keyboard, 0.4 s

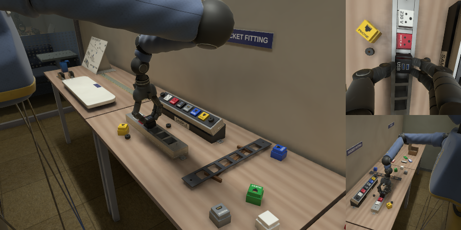R -134 523 1080, 4 99 16, 82 -13 55, 35, tips 0 -29 176, 15 28 178, -15 28 178. Base. Camera 1396, -2 43 90, 100 4 0

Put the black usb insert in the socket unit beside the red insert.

> d1 f13 w7 k8 j1 x15
